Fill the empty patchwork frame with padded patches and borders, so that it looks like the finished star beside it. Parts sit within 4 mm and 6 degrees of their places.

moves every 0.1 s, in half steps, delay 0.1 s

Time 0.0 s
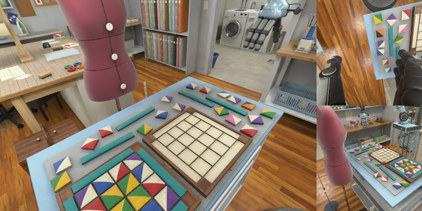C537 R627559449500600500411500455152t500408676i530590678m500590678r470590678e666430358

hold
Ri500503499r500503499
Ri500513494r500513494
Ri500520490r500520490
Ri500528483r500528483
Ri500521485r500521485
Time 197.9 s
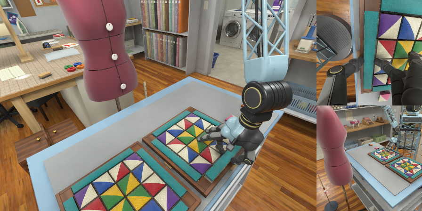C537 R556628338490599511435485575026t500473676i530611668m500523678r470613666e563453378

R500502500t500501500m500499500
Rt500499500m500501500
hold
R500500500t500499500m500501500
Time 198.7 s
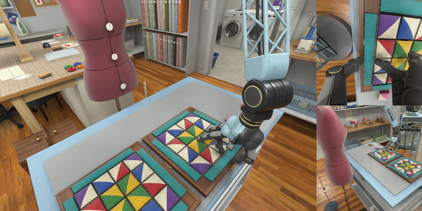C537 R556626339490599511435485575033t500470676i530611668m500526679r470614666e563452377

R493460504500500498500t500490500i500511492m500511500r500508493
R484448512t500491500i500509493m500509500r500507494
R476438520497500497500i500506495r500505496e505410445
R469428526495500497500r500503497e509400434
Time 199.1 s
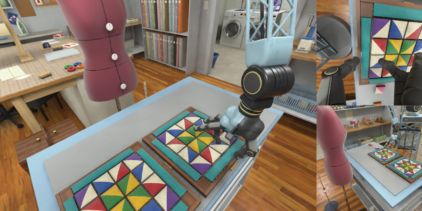C537 R554616340491599511435486575055t500460676i530623659m500538679r470622659e563440371

R464424531495498497500e500396416
R464424529497498497500i500502498r500501499e491402401
R465428527497500497500i500502498e481414394
R467432526497500497500e476426391
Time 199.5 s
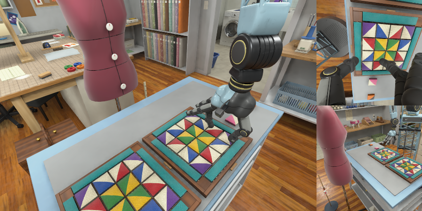C537 R547600346493599508434489575059t500458676i530623659m500540679r470625657e564419354

R471436523497500497500e473440393
R470440522497500497500i500503497e472452398
R472440521497500497500e475458403
R467434526497500497500e484462409
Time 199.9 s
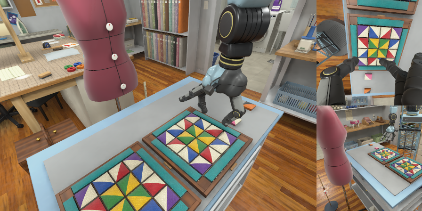C537 R541587351495600505434493575059t500458676i530622659m500540679r470625657e559405332

R466428529497500497500e495464417
R466430531497500495500e497472427
R464434531497500495500e498480441
R468446528497500495500
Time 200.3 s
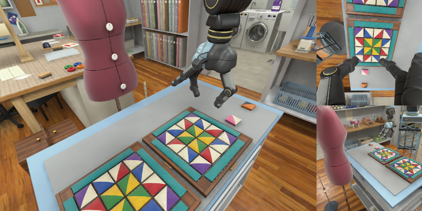C537 R534572357497600502434496575059t500458676i530622659m500540679r470625657e558398315

R473458523
R481472517499500496500
R488482511500500498500
R495492503
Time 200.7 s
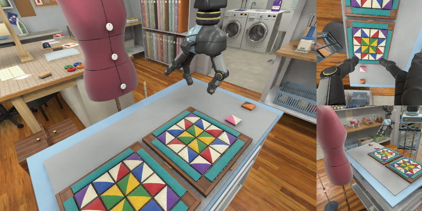C537 R529563362500600501434499575059t500458676i530622659m500540679r470625657e558395309

R499496502
R500500500
hold
hold
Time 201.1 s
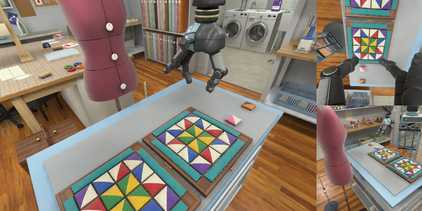C537 R528563362500600501434499575059t500458676i530622659m500540679r470625657e558395308

hold
hold
hold
hold
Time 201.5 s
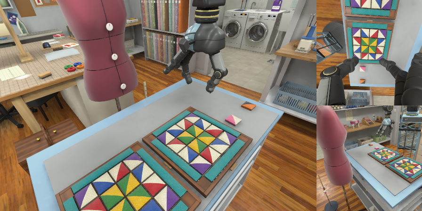C537 R528563362500600501434499575059t500458676i530622659m500540679r470625657e558395308

hold
hold
hold
hold
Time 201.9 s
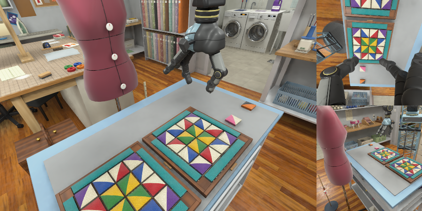C537 R528563362500600501434499575059t500458676i530622659m500540679r470625657e558395308

done
